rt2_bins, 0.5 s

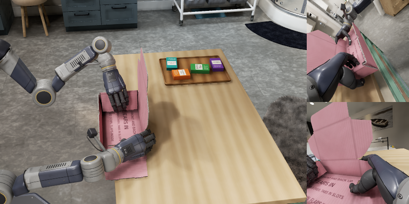R 613 -98 889, 29 81 -51, 90 -6 43, 65, tips 17 9 123, 21 88 125, 3 89 125, -12 89 122, -27 79 111. L 545 109 887, 18 1 -98, -11 99 -1, 50, tips 15 -18 125, 21 -81 125, 4 -85 125, -13 -85 122, -27 -78 110. Base. Camera 524 -1054 1783, 12 79 -61, 99 -14 1

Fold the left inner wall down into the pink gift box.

0 128 128 128 128 128 128 84 128 129 129 128 128 128 128 128 128 128 128 128 128 128 128 150 130 122 131 130 105 142 128 123 128 128 128 128 128 128 128 128 128 128 128 133 128 128 128 128
